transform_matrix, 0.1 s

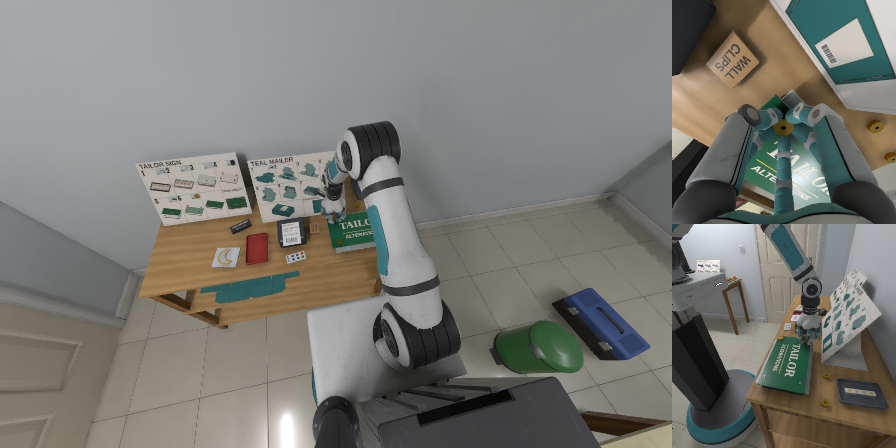R 626 58 869, 0 0 -100, -13 -99 0, 20, tips 0 -18 148, 17 -6 146, 11 14 146, -11 15 147, -18 -6 146. Base. Head -11 55. Camera 14 174 1713, 56 -11 -82, -20 -98 0
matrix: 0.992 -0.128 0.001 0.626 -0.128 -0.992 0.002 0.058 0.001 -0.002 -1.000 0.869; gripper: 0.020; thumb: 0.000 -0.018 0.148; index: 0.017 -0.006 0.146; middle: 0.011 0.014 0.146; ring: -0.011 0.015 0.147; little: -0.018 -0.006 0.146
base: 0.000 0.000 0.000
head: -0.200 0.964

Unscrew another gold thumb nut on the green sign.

matrix: 0.942 0.336 -0.001 0.626 0.336 -0.942 0.001 0.057 0.000 -0.001 -1.000 0.869; gripper: 0.005; thumb: 0.000 -0.005 0.141; index: 0.006 -0.002 0.140; middle: 0.004 0.005 0.140; ring: -0.001 0.003 0.140; little: -0.006 -0.001 0.140
